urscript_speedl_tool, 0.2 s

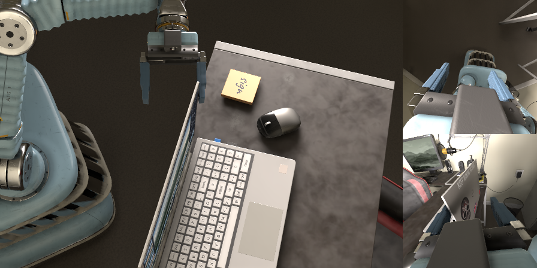R -54 764 482, 3 19 -98, -100 -4 -4, 94. L -311 746 971, 0 100 0, 44 0 -90, 94. Camera 959, 0 89 46, 100 0 0

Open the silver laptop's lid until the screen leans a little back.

speedl(in_tool([-0.039, 0.106, -0.027, 0.03, -0.06, 0.61]), a=5) # right
rq_move(1) # right
speedl(in_tool([0.000, 0.000, 0.000, 0.00, 0.00, 0.00]), a=5) # left
rq_move(0) # left
